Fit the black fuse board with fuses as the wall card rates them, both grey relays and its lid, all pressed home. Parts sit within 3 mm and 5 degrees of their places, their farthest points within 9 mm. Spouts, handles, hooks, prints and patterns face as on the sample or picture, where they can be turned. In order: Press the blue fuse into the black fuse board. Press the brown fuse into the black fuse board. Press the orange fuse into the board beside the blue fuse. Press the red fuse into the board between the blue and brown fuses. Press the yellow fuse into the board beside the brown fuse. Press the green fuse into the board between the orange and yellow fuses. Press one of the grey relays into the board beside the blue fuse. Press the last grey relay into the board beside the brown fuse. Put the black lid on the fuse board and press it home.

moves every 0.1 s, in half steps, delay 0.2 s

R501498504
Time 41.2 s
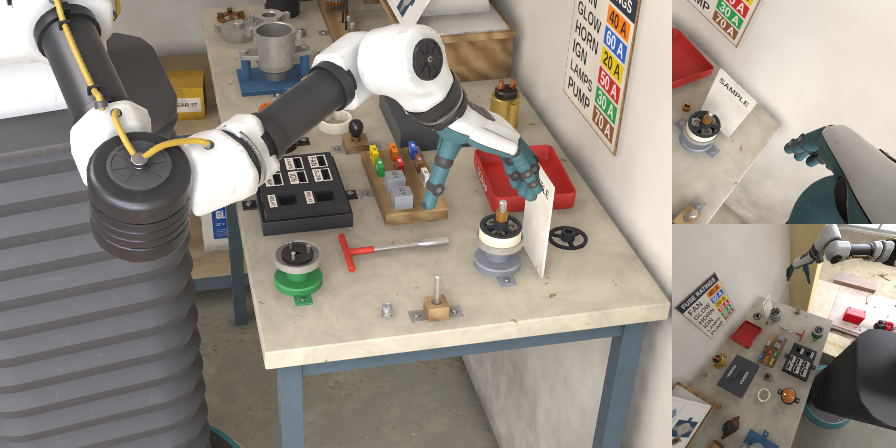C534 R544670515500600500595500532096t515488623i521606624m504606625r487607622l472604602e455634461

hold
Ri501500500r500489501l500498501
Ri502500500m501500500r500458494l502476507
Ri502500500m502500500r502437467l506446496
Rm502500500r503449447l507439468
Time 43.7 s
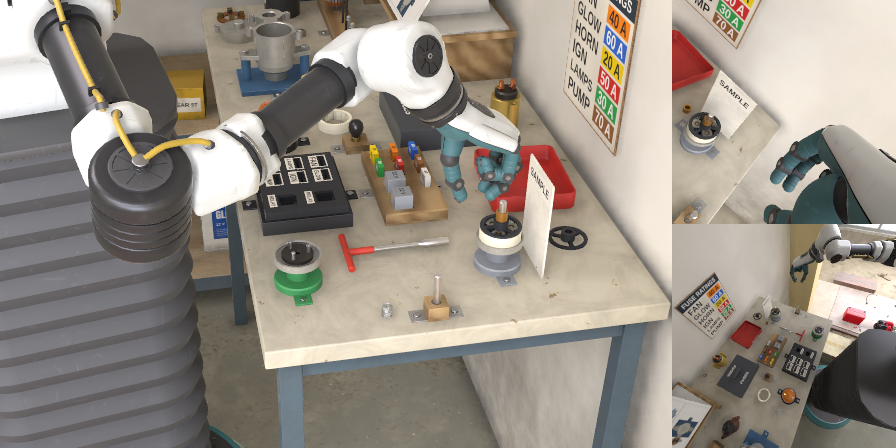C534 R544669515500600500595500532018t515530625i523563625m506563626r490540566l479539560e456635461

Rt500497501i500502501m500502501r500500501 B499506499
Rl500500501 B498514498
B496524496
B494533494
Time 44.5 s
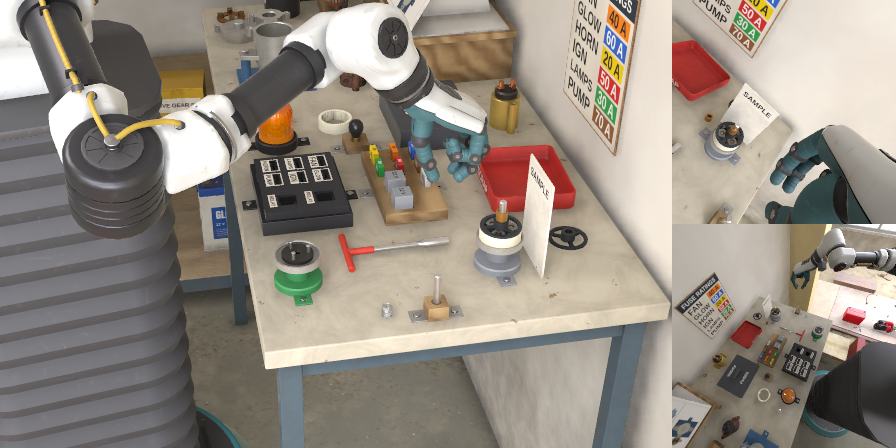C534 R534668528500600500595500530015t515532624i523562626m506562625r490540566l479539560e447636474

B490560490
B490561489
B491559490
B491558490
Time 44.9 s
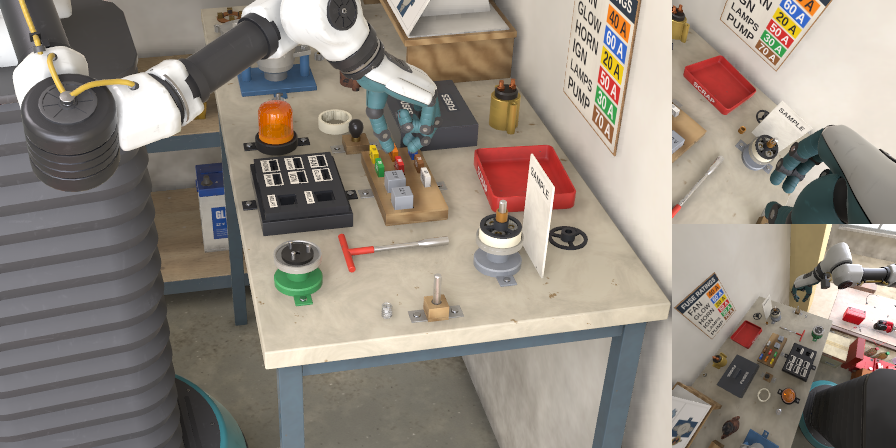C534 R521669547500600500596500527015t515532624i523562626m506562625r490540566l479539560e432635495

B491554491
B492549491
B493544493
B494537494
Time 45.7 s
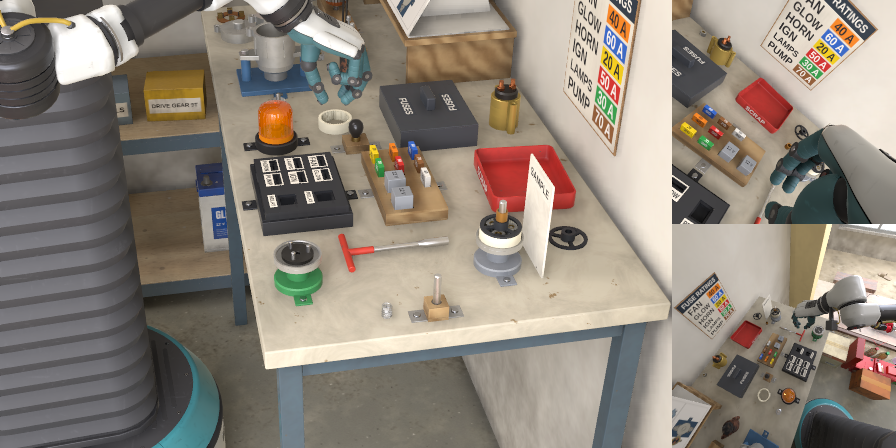C534 R502668578500600500597500522015t515532624i523562626m506562625r490540566l479539560e409635531

hold
hold
hold
hold
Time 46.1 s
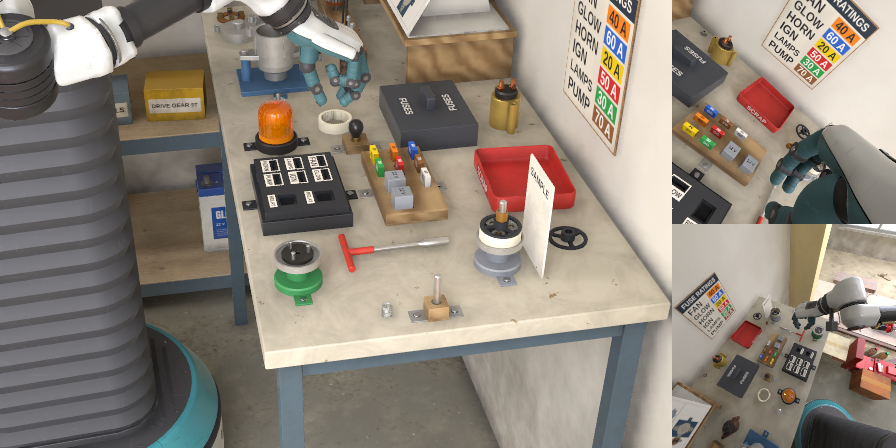C534 R502669577500600501597500522015t515532624i523562626m506562625r490540566l479539560e408635533

hold
hold
hold
R502498502
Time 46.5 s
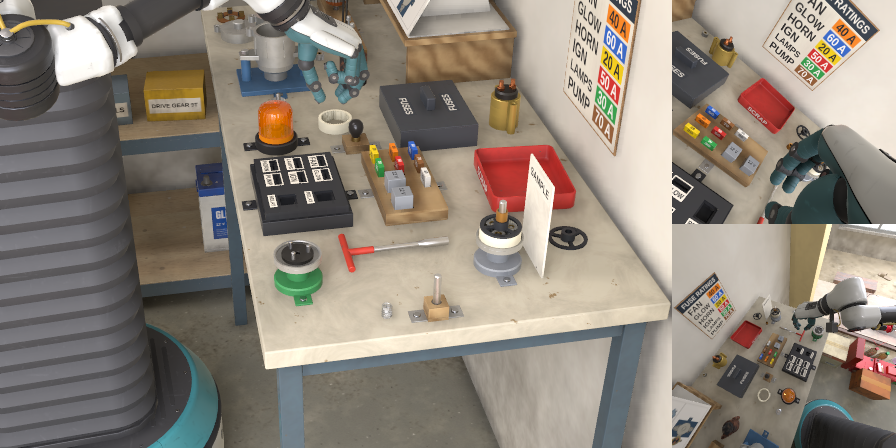C534 R501669578500600500597500522015t515532624i523562626m506562625r490540566l479539560e408635533

hold
R503498503
R508502502498502498500
R513506499499502496500
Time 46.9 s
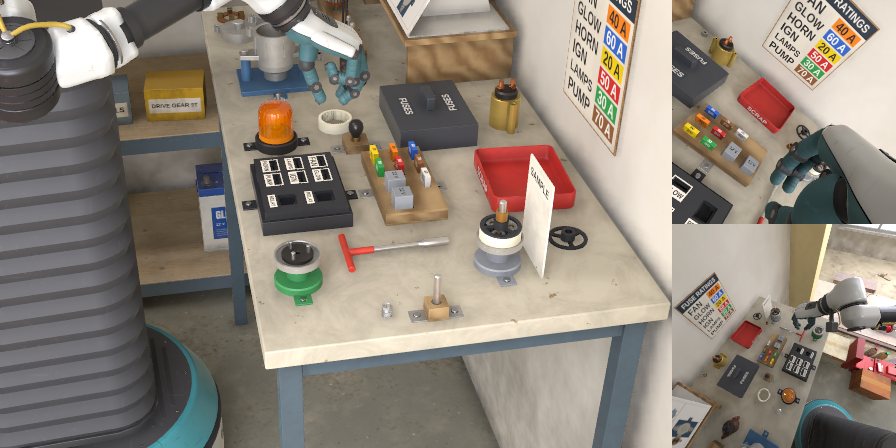C534 R502669578500600500597500522015t515532624i523562626m506562625r490540566l479539560e408636533

R515512497499504494500
R519514496499504494500
R521518498499504494500
R521522505499504496500
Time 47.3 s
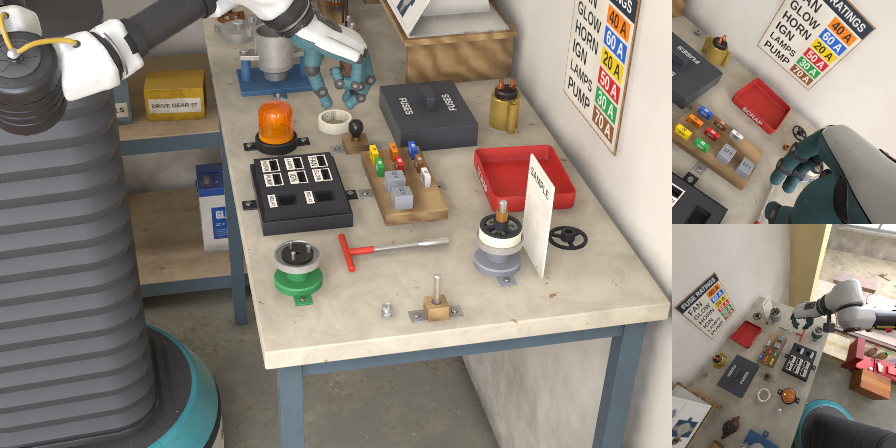C534 R504671577503600500598497520015t515532624i523562626m506562625r490540566l479539560e409642536

R523528509499506496500
R523532515500506498500
R521536523
R520536531500504500500
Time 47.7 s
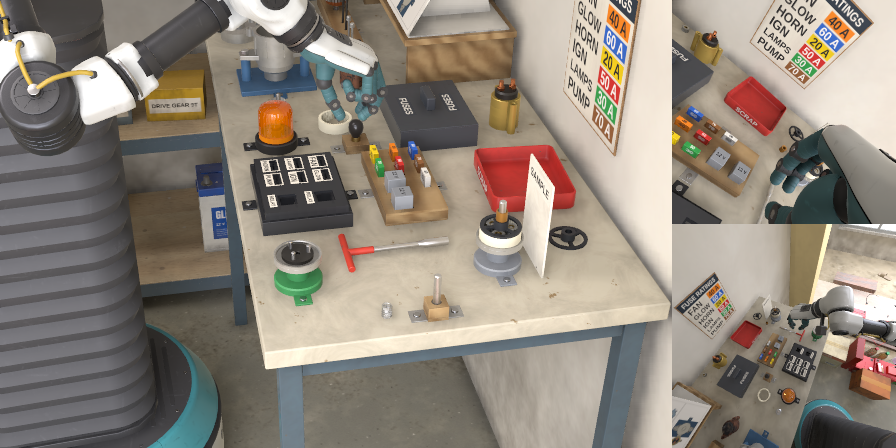C534 R509676577506600500598494517015t515532624i523562626m506562625r490540566l479539560e411655545

R516534538500502502500
R513532544499502504500
R510528547499500504500
R508524549499500504500
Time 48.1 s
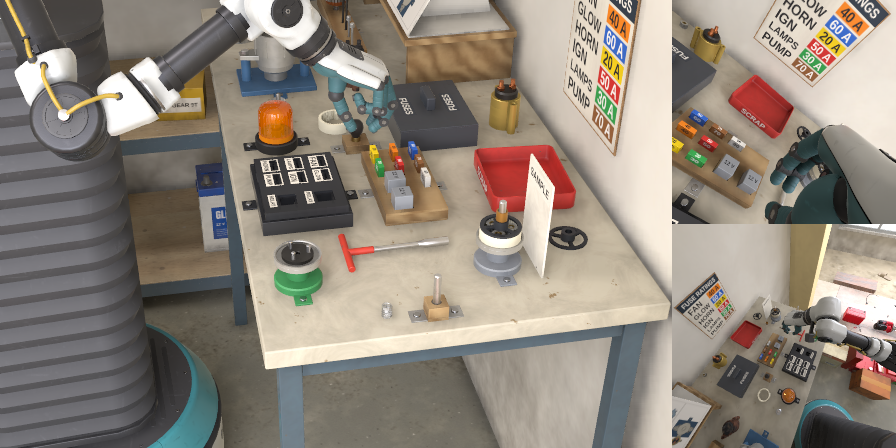C534 R513683583505600500599495515015t515532624i523562626m506562625r490540566l479539560e415668560

R506520546499498504500
R505514542499498504500
R503508533499498504500
R501504523
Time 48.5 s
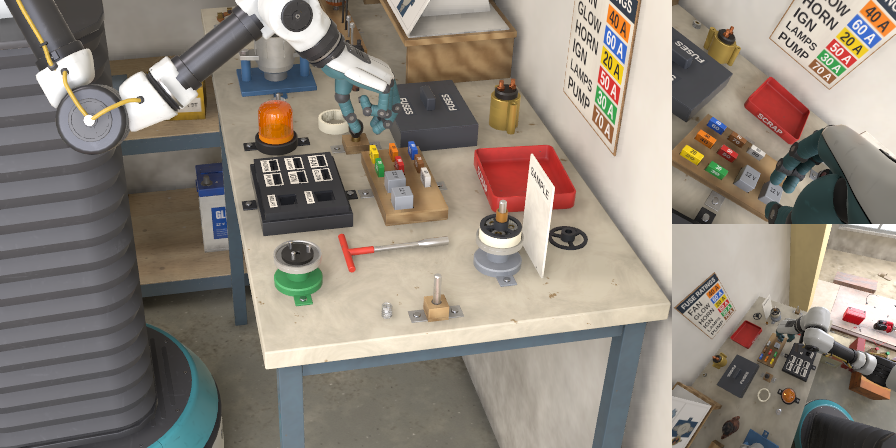C534 R514689592502600500599498516015t515532624i523562626m506562625r490540566l479539560e419676576

R499502512
hold
R498496502500500500500
hold
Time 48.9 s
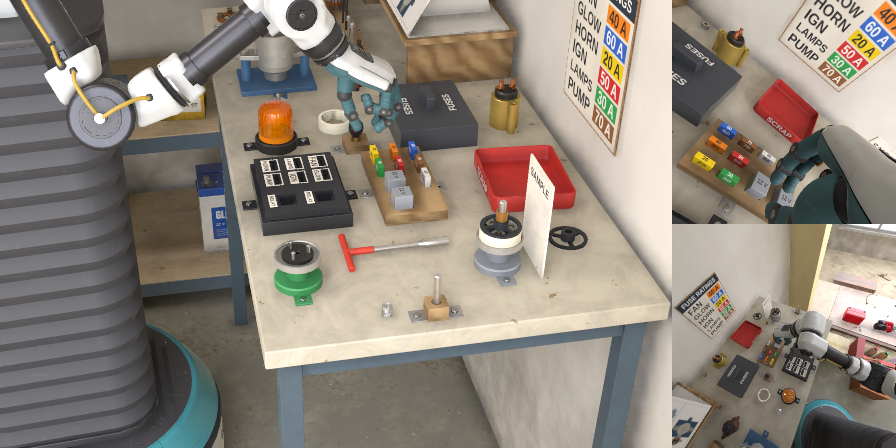C534 R515690596500600500599500516015t515532624i523562626m506562625r490540566l479539560e420678583

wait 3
R496496501
hold
R496496501
hold
hold
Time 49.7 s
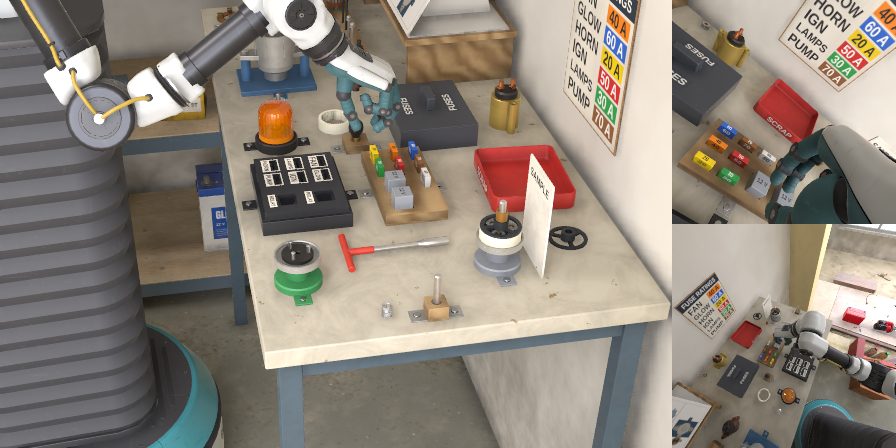C534 R514690596500600500599500516015t515532624i523562626m506562625r490540566l479539560e420678583

R504500509
R512504519
R527512537
R540520552
R553528567500498500500
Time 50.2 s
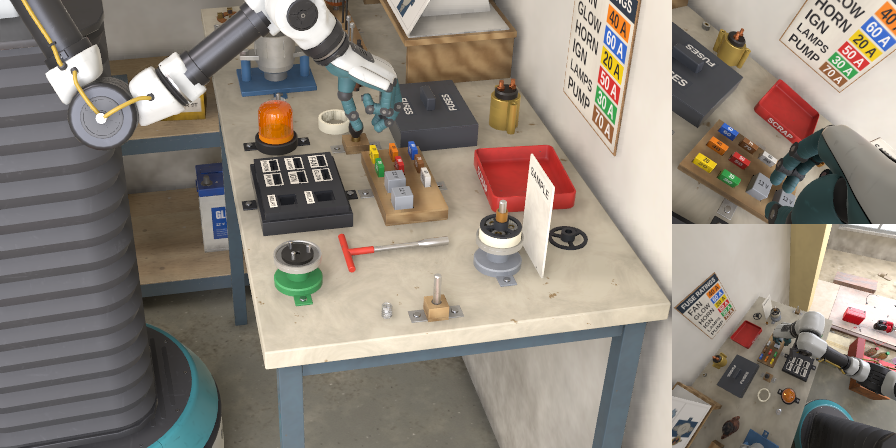C534 R515691597500600500599500516015t515532624i523562626m506562625r490540566l479539560e421678585

R561532577
R559534575
R551534567
R537534547
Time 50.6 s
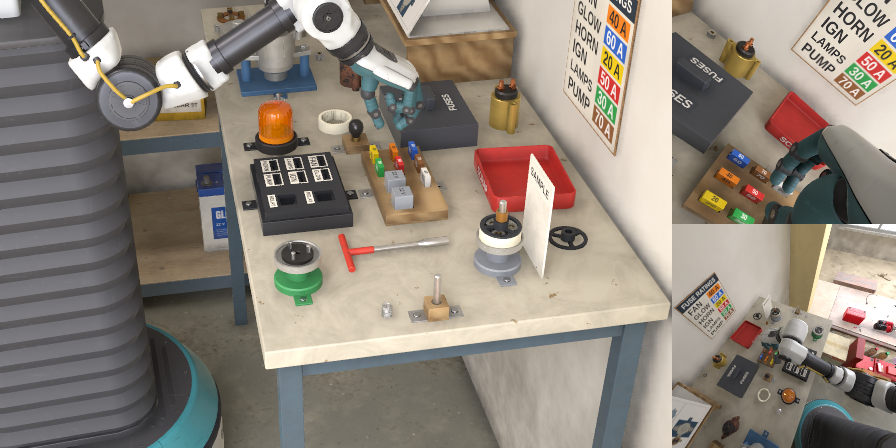C534 R525696609499600500598500517015t515532624i523562626m506562625r490540566l479539560e428677601

R522536531
R509528514
R503520507
hold
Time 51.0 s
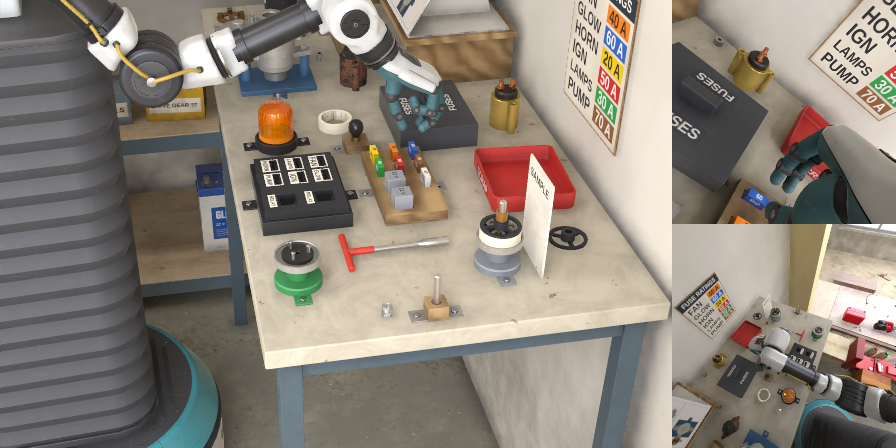C534 R534704619499600500598501517015t515532624i523562626m506562625r490540566l479539560e433674612

hold
R498498502
hold
hold
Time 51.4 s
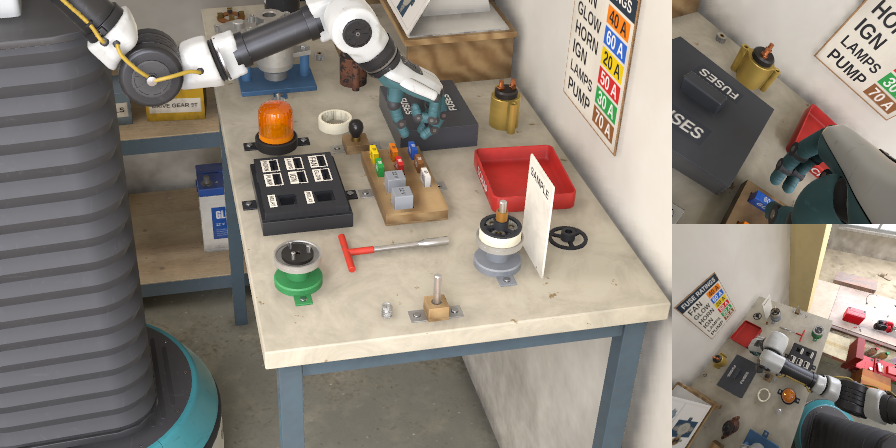C534 R534707620500600500598500517015t515532624i523562626m506562625r490540566l479539560e433674612

R496508501500498500500
R496520501
R496528501
R498528502
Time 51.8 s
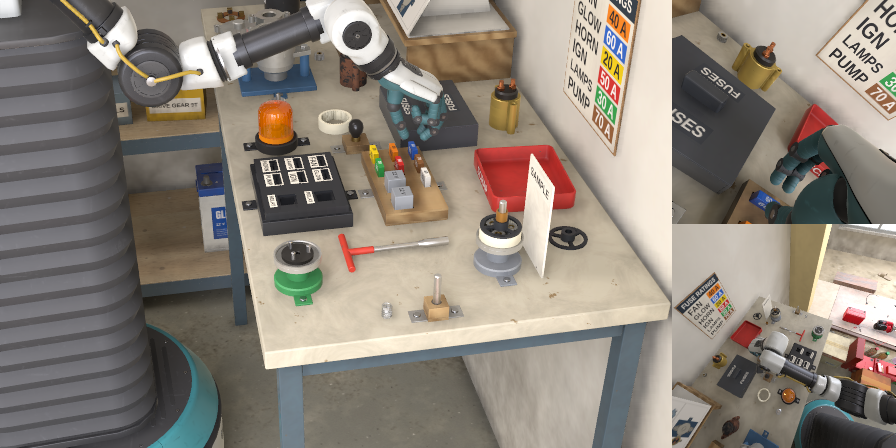C534 R534709620500600500598500518015t515532624i523562626m506562625r490540566l479539560e433674612

R498524502
R498518502
R498510502
R498508502
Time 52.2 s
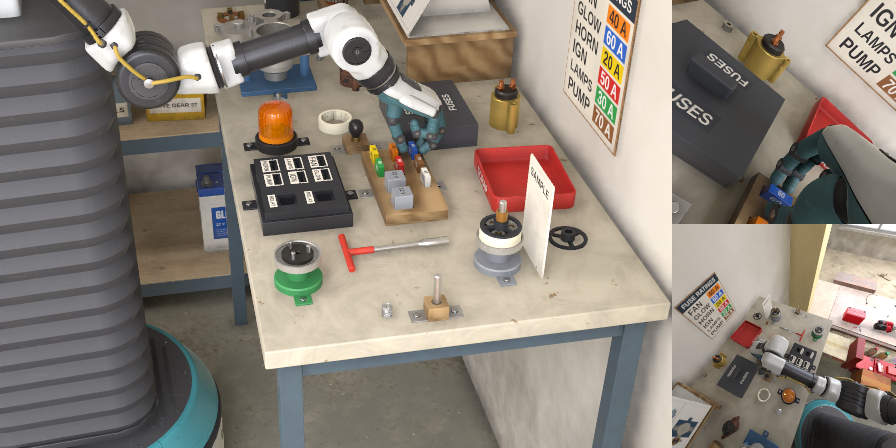C534 R534714620500600500598500518015t515532624i523562626m506562625r490540566l479539560e432675612

hold
hold
R498496502t500499500i501500500
R496488501
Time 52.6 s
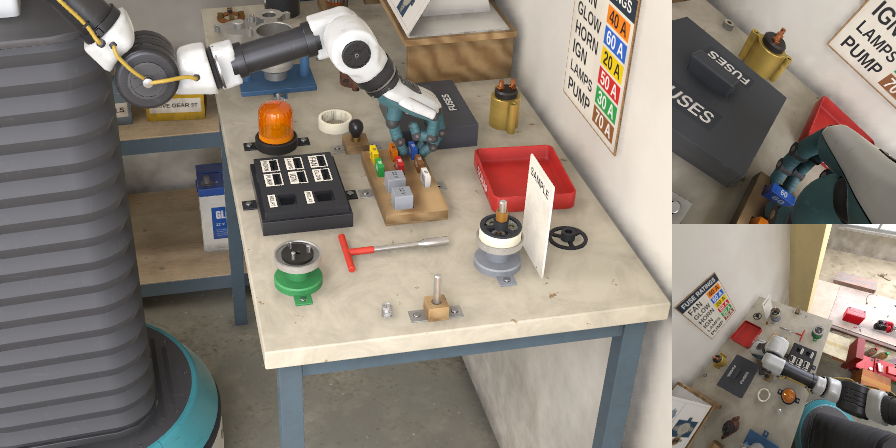C534 R534715620500600500598500518015t515532624i523562626m506562625r490540566l479539560e432675612

hold
R498490502
hold
Rt500505500i500494500m500495500
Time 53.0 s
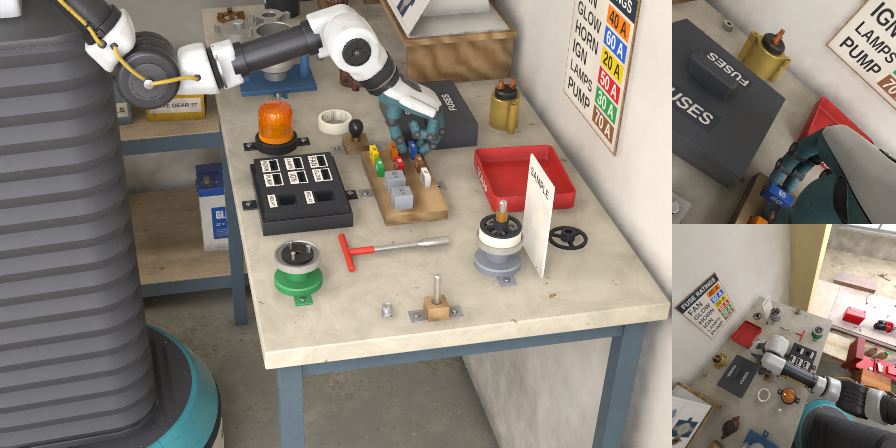C534 R534714620500600500598500518016t515531624i524562626m506562625r490540566l479539560e432675612

hold
R498498502t500505500i499494500m500495500
Rt500505500i499494500m500495500
R498498502t500499500i499499500m500494500
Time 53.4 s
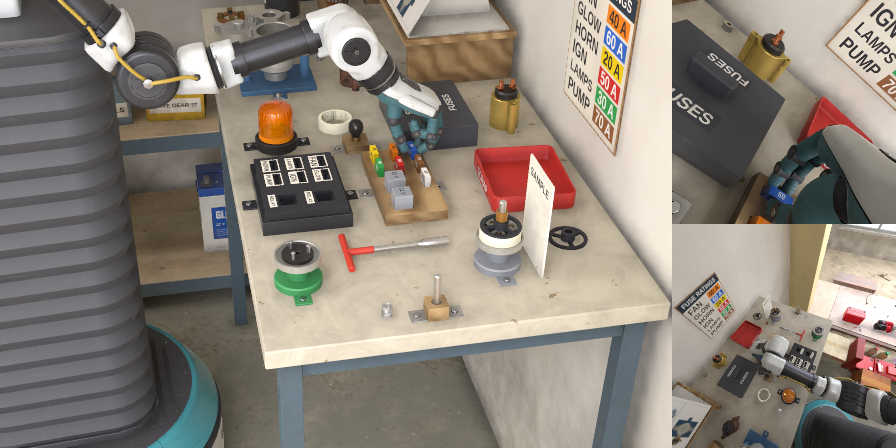C534 R534714620500600500598500518008t515535624i524557626m506558626r490540566l479539560e432675612

Rt502520492i498489495m500491495r500500498l500500499
Rt506540477i495479489m499482488r500500497l501500497
Rt509552462i494472484m498476482
Rt508550464r500500497l501501497
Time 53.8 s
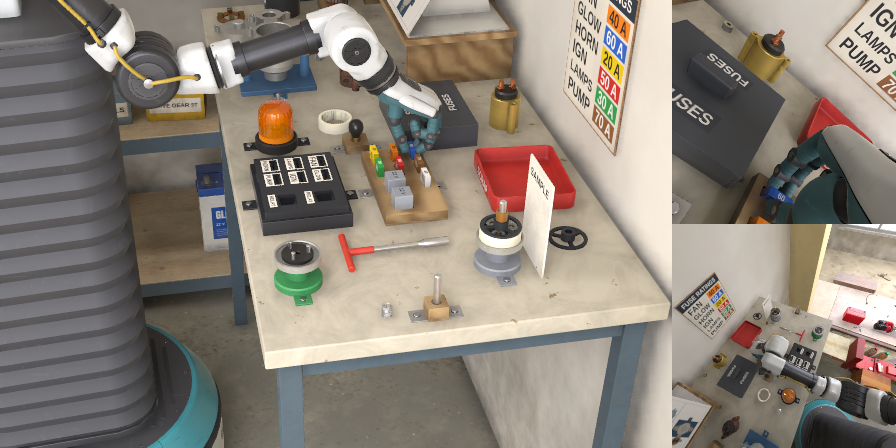C534 R534714620500600500598500518004t515536624i524555626m506555625r490540565l478539559e432675612

Ri492472484m499475483r500500497l501500497
Ri493471483r500500497l500500498
Rr500500497l500500498
R498494502
